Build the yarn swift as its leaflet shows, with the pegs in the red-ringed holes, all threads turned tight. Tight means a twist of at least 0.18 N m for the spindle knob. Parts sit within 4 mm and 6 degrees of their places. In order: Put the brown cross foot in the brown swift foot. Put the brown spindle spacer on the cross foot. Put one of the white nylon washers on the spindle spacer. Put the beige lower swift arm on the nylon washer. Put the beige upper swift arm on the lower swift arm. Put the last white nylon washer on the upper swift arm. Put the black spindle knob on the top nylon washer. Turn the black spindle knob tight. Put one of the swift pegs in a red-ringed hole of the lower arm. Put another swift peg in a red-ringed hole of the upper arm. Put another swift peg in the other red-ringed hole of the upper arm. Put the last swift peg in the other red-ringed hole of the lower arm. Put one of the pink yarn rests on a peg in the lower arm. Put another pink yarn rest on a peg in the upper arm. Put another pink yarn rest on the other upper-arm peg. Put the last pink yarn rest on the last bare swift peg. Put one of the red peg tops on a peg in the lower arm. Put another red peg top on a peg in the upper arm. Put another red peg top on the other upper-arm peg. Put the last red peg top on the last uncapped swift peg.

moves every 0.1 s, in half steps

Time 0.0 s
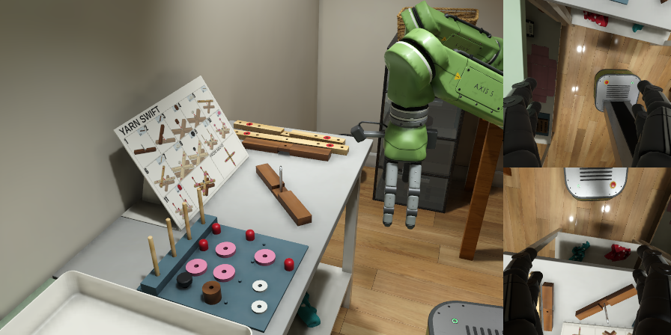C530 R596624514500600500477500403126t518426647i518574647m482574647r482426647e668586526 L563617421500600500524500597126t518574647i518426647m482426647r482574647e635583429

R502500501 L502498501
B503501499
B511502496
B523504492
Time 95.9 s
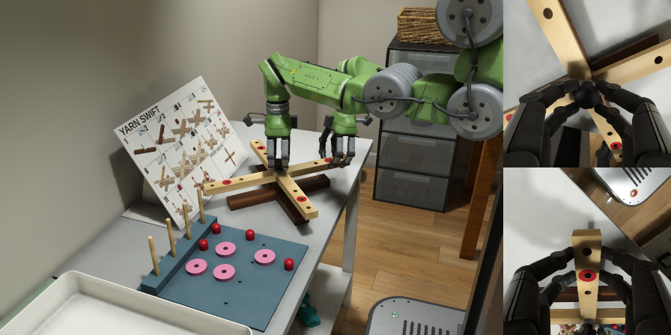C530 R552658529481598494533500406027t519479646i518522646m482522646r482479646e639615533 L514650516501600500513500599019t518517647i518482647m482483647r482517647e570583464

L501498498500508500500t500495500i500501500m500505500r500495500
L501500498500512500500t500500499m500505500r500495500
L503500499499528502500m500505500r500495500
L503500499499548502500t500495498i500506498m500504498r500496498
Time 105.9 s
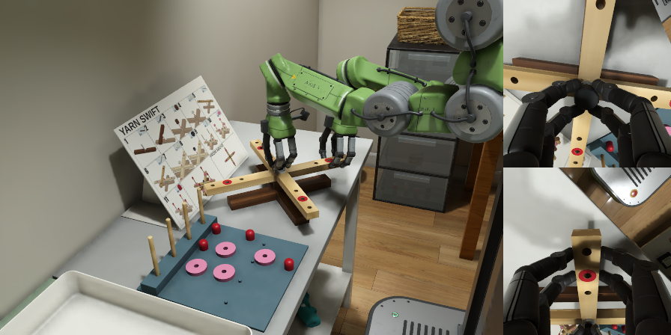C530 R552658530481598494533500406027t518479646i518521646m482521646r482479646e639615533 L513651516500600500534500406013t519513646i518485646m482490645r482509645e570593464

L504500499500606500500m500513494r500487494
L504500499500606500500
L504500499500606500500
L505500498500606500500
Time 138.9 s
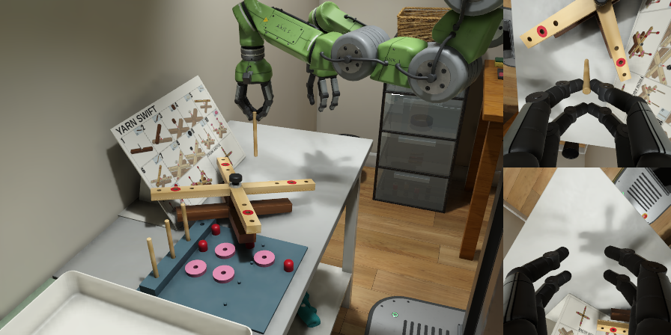C530 R548632574498600497531498405046t519469647i518531646m482531646r482469646e615595542 L499618526500600499402500522005t519509646i518489646m482496646r482507646e556567477

R436476416495500502500 L490476390498484499500
R434478415494500504500 L490478390498484499500
R434480415 L492480391498484499500
R434484415497500503500 L496482391498484499500
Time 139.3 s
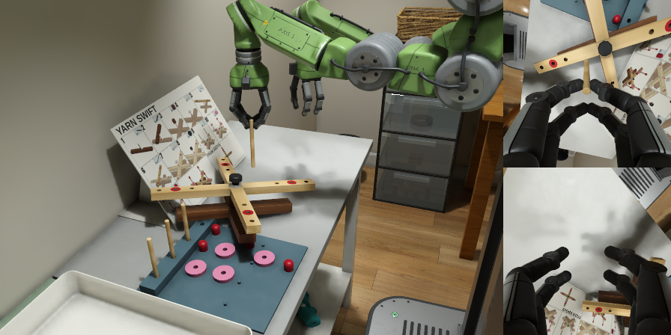C530 R534628556497600495531496405046t519469647i518531646m482531646r482469646e608590540 L497614503500600499401500510005t519509646i518489646m482496646r482507646e560568465

R434488415495500502500 L501486388498484499500
R435490414494500504500e453476483 L505488389499484497500e520516454
R435490414494500504500 L509492389499484497500e520522456
R434494415494500504500e472488490 L513496390498484499500e523524459
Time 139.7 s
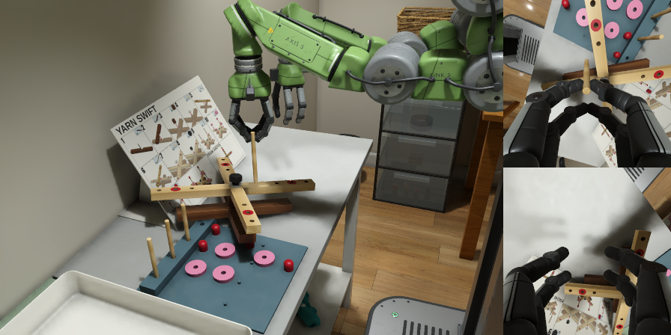C530 R519626537495600492531493405046t519469647i518531646m482531646r482469646e598586537 L498612480500600499400500499005t519509646i518489646m482496646r482507646e565571454

R434496417e474490489 L517498391498484499500e527520461
R434498417497500503500 L521500393498486499500
R432500415497500503500 L525504392498486499500
R432504415494500504500 L527506393498484499500
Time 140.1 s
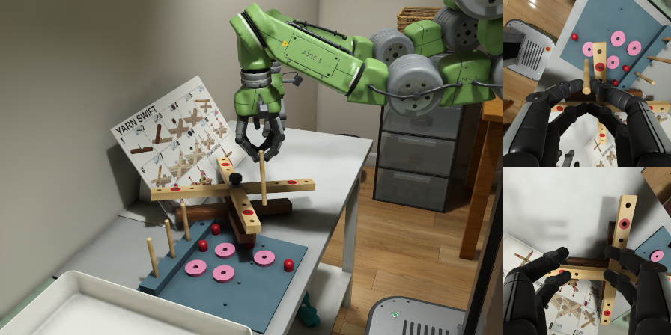C530 R505627519494599489531492405046t519469647i518531646m482531646r482469646e586581531 L502612457500600499401500488005t519509646i518489646m482496646r482507646e573574446

R434510417 L531508394499484497500
R435516420496500505500 L535512396499484497500
R440520424496500505500 L535514396498484499500
R445520432496500505500 L534518397498484499500
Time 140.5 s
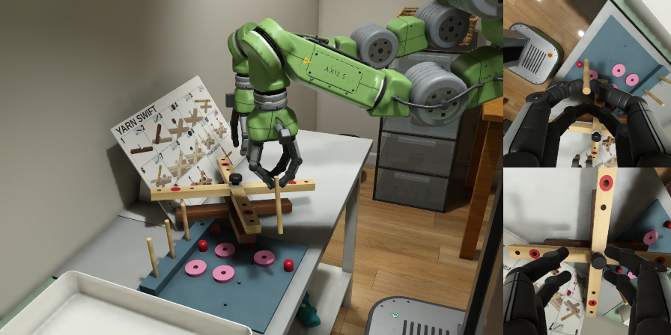C530 R491630502493599487531490406046t519469647i518531646m482531646r482469646e573576524 L508615434501600499403500476005t519509646i518489646m482496646r482507646e580576441

R457518449 L531520405498486499500
R471516467 L529526417498488499500
R486510485 L522526438
R495504496 L515526463
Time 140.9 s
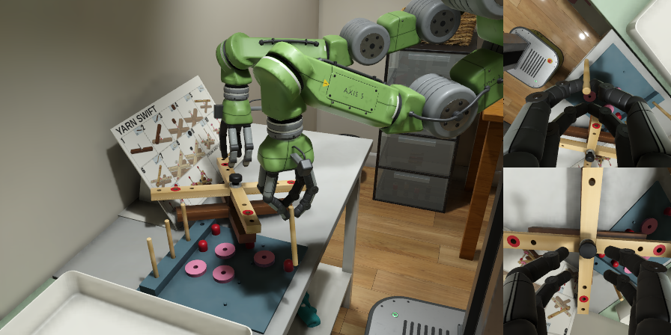C530 R485633495492599486531489406046t519469647i518531646m482531646r482469646e566572520 L513620418501600499405501470005t519509646i518489646m482496646r482507646e583581438

L508518484498498499500
L506508496
hold
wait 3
L501498503
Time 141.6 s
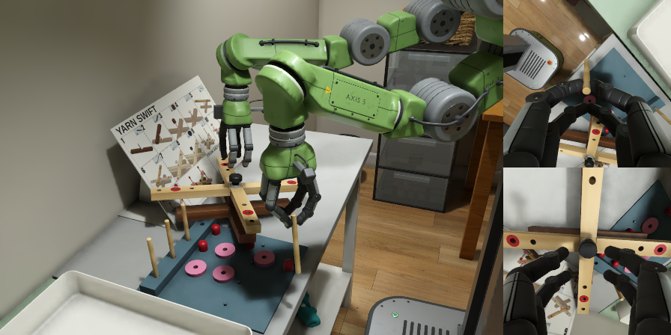C530 R485634495491599486531489406046t519469647i518531646m482531646r482469646e566572520 L514622417501600499405501469005t519509646i518489646m482496646r482507646e584583438

R505498504 L502498505
L504498506
hold
hold
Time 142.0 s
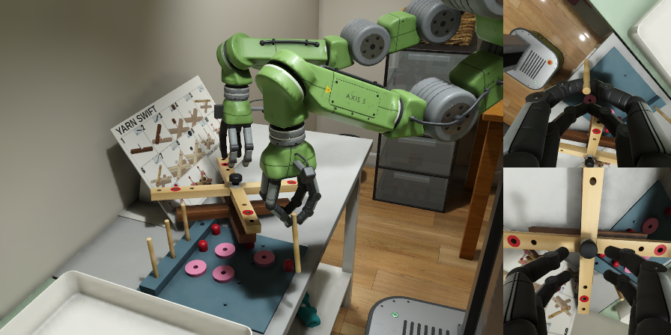C530 R485634495491599486531489406046t519469647i518531646m482531646r482469646e567572520 L514622418501600499405501469005t519509646i518489646m482496646r482507646e584583438

hold
R503512499t500505500i500495500m500496500r500504500
R502528494
R503540492499500502500t500505500m500496500
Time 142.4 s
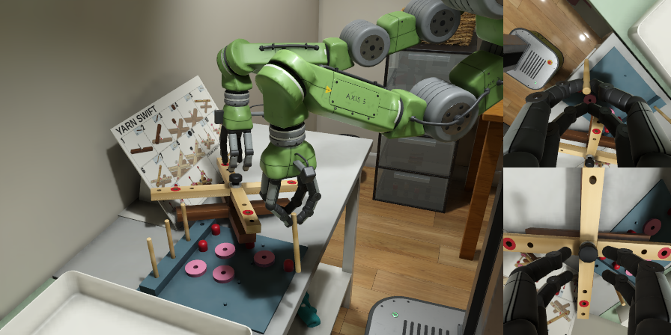C530 R485637495491599486531490406039t519473647i518528646m482529646r482471646e566573519 L514622418501600499405501469005t519509646i518489646m482496646r482507646e584583438

R500542494t500501500i500499500m500499500r500501500
R499538496t500505499i500493499m500493499r500507499
R501526496t500501500i500499500m500499500r500501500
R503512499t500503499i500496499m500496499r500504499
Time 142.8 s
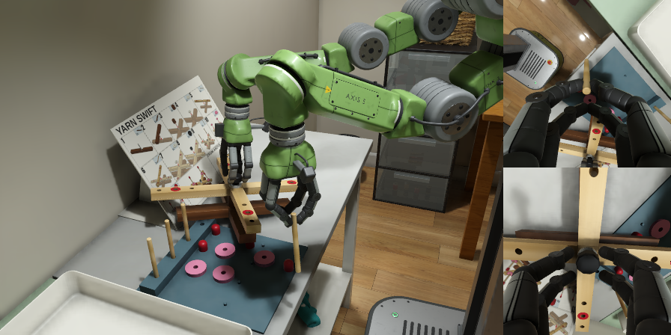C530 R485645493491599486531489406031t519476646i518523646m482524646r482476646e566574519 L514622418501600499405501469005t519509646i518489646m482496646r482507646e584583438

Rt500498501i500502501m500501501r500499501
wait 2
Rt500505500i500495500m500496500r500504500
Rt500506500m500495500r500505500
Rt500506500i500494500m500495500r500505500
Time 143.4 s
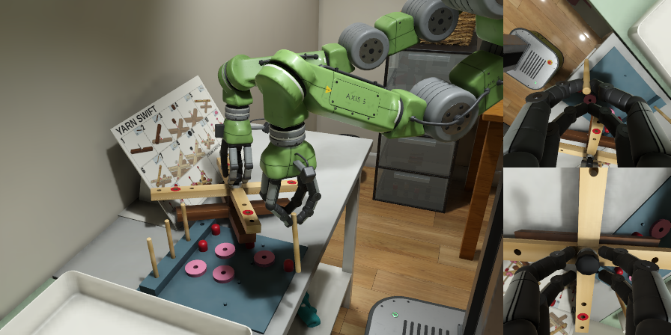C530 R485645493491599486531489406027t519479647i518521647m482522647r482478646e566575519 L514622418501600499405501469005t519509646i518489646m482496646r482507646e584583438

Rt500506500i500495500m500495500r500505500
Rt500506500i500495500m500495500r500505500
Rt500506500i500495500m500495500r500505500
Ri500499500m500495500r500505500
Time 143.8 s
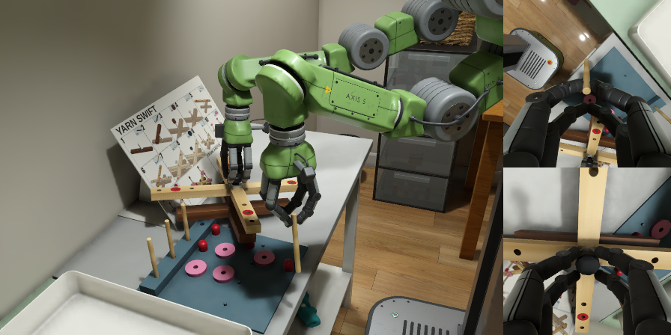C530 R485645493491599486531489406017t519484647i518517647m482517647r482482647e566575519 L514622418501600499405501469005t519509646i518489646m482496646r482507646e584583438

Rt500500499m500495500r500505500
Rm500498500r500505500
Rt500502499i500498499r500502500
Rt500510497i500489496m500490496r500508496
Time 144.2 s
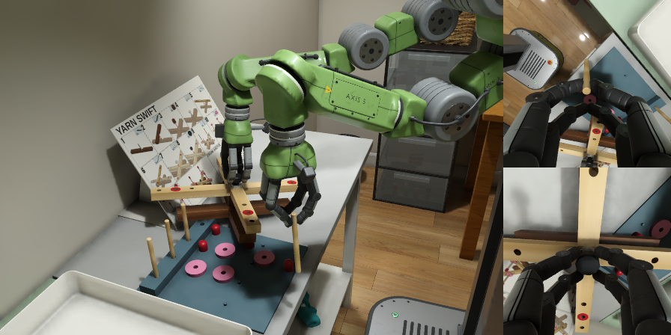C530 R485645493491599486531489406016t519485647i518517647m482515647r482487647e566575519 L514622418501600499405501469005t519509646i518489646m482496646r482507646e584583438

Rt500515495i500482493m500483493r500515493
Ri500481492m500482492r500516492
hold
Rt499513495i500481492m500482492r500516493
Rt499514494i500480491m500481491r500517492
Rm500480491
Rt499514493i500480491m500480490r500518491
Ri500479490
R502496501t499516492i500477489m500477489r500521490
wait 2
R502490501500500500500
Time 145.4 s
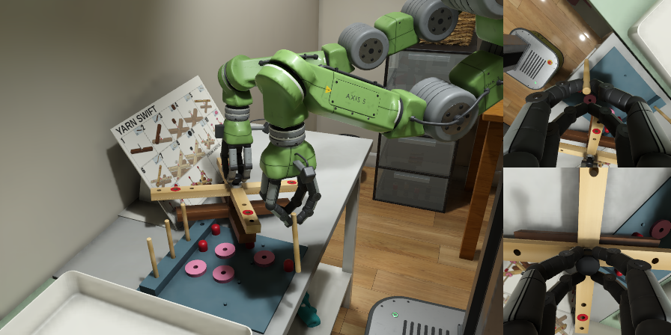C530 R485645493491599486532490406009t519489646i518514646m482512646r482490645e566575519 L514622418501600499405501469005t519509646i518489646m482496646r482507646e584583438

R502482501503500499500
R503474499506502496500
R503466499508502494500
R506464500511500493500
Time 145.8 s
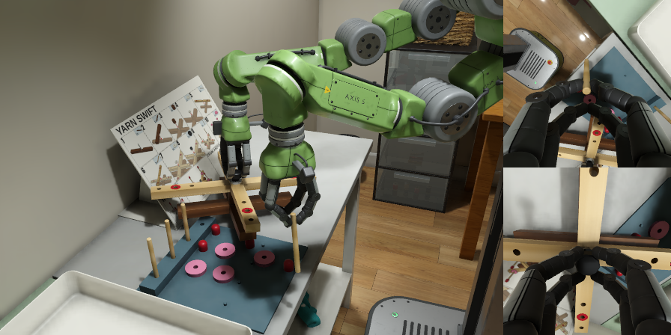C530 R485642493494599490531492405009t519489646i518514646m482512646r482490646e564571517 L513622418502600499405501469005t519509646i518489646m482496646r482507646e584583438

R509460503511500493500
R513464505511500493500
R513468505510502495500
R515478505508502496500
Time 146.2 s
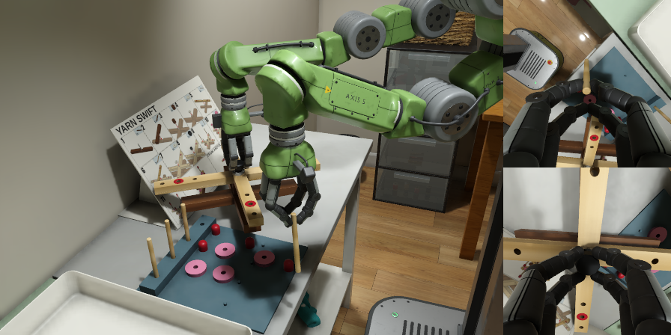C530 R487636494499600498530499405009t519489646i518514646m482512646r482490646e562567515 L514622418501600499405501469005t519509646i518489646m482496646r482507646e584583438

R513482505
hold
hold
hold
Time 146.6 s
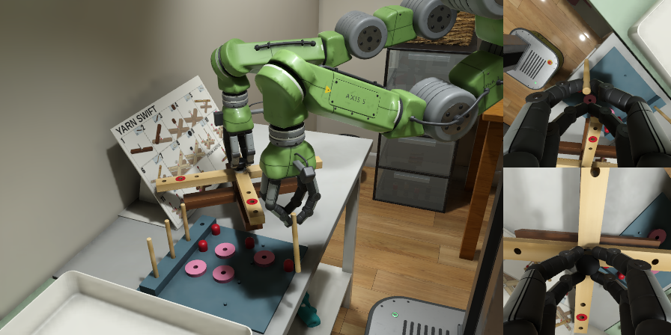C530 R488635494500600500530500405009t519489646i518514646m482512646r482490646e563567515 L514622418501600499405501469005t519509646i518489646m482496646r482507646e584583438

hold
hold
hold
hold
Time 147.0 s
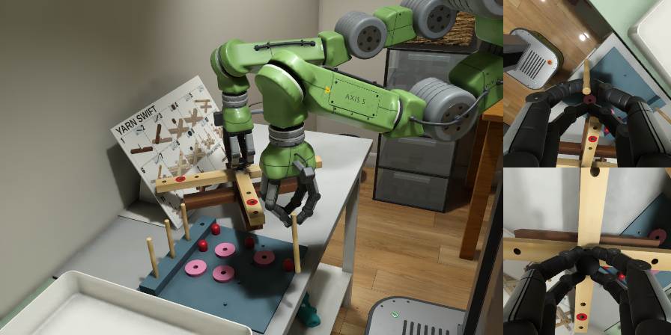C530 R488635494500600500530500405009t519489646i518514646m482512646r482490646e563567515 L513622418501600499405501469005t519509646i518489646m482496646r482507646e584583438

Rm501477488r501521489
hold
hold
hold
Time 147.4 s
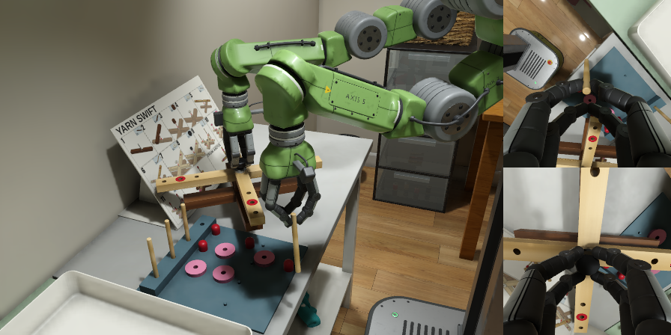C530 R488635494500600500530500405009t519489646i518514646m482512646r482490646e563567515 L513622418501600499405501469005t519509646i518489646m482496646r482507646e584583438

hold
R510492508
R517492512500498500500
R525494519
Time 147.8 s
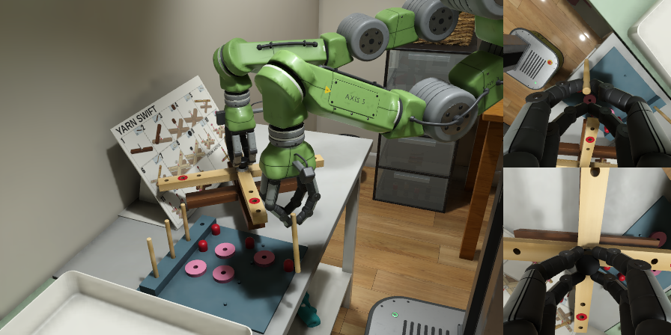C530 R489635495500600500530500405009t519489646i518514646m482512646r482490646e565568516 L513622417502600499405501469005t519509646i518489646m482496646r482507646e584583438

R530494523500498500500
R538494530500496500500
R545496535500494500500
R552498539500492500500
